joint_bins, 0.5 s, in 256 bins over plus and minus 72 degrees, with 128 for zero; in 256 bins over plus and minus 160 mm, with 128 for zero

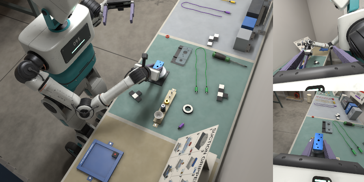R joints 47 -6 -42 81 -118 79 -37, 458 207 91, -3 78 -63, 100 5 0, 39. L joints -30 24 78 142 -35 89 -44, 214 247 288, 47 -88 -7, -88 -46 -7, 128. Torso joints 356. Base. Camera 906 -639 1243, -33 47 -82, 86 50 -6

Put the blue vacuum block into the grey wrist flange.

127 128 128 128 128 127 127 0 128 128 128 128 128 128 128 255 128 128 128 128
